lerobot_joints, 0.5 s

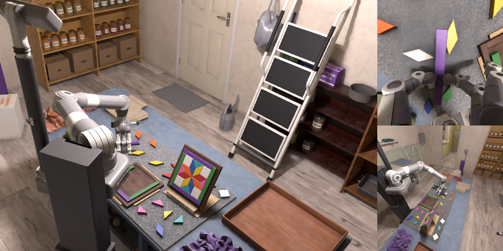R joints -59 91 -65 83 63 80 104, 621 204 84, -4 -2 -100, -85 -52 5, 14, tips 0 -21 158, 30 106 171, 0 16 160, -30 106 170. Torso joints 978. Base. Camera -902 -674 1435, 79 25 -57, 34 -94 6
{"j1.pos": -59.4, "j2.pos": 90.8, "j3.pos": -65.4, "j4.pos": 82.8, "j5.pos": 62.5, "j6.pos": 79.6, "j7.pos": 103.7, "grip.pos": 9, "thumb_x.pos": 0.0, "thumb_y.pos": -20.9, "thumb_z.pos": 158.1, "index_x.pos": 30.3, "index_y.pos": 106.3, "index_z.pos": 170.8, "middle_x.pos": 0.0, "middle_y.pos": 16.1, "middle_z.pos": 160.1, "ring_x.pos": -30.3, "ring_y.pos": 106.4, "ring_z.pos": 169.9, "t1.pos": 978.4, "forward.pos": 0.0, "left.pos": 0.0, "turn_left.pos": 0.0}

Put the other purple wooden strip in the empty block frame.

{"j1.pos": -60.2, "j2.pos": 90.6, "j3.pos": -64.7, "j4.pos": 103.5, "j5.pos": 71.1, "j6.pos": 80.7, "j7.pos": 112.5, "grip.pos": 0, "thumb_x.pos": 0.0, "thumb_y.pos": -18.9, "thumb_z.pos": 156.6, "index_x.pos": 30.3, "index_y.pos": 106.2, "index_z.pos": 170.9, "middle_x.pos": 0.0, "middle_y.pos": 11.9, "middle_z.pos": 158.2, "ring_x.pos": -30.3, "ring_y.pos": 105.8, "ring_z.pos": 170.5, "t1.pos": 980.5, "forward.pos": 0.2, "left.pos": 0.0, "turn_left.pos": 0.0}
